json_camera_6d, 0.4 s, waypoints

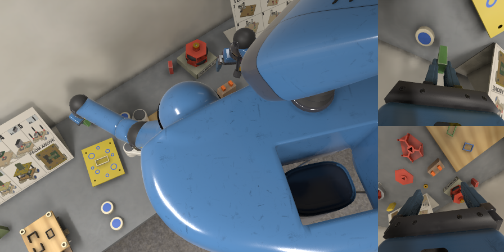R 166 -238 1341, -8 24 97, -99 9 -11, 94. L -467 -34 1471, -26 21 94, -54 78 -32, 19. Base. Camera 1400, -5 -41 -91
{"right": {"position": [0.166, -0.238, 1.341], "rotation": [0.114, 0.967, -0.227, -0.990, 0.091, -0.109], "gripper": 0.094}, "left": {"position": [-0.467, -0.034, 1.471], "rotation": [0.800, 0.594, 0.086, -0.543, 0.776, -0.320], "gripper": 0.019}, "base": [0.000, 0.000, 0.000]}

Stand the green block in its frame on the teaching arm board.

{"right": {"position": [0.167, -0.238, 1.341], "rotation": [0.114, 0.967, -0.227, -0.990, 0.091, -0.109], "gripper": 0.094}, "left": {"position": [-0.360, -0.137, 1.478], "rotation": [0.622, 0.782, -0.044, -0.766, 0.596, -0.239], "gripper": 0.000}, "base": [0.000, 0.000, 0.000]}
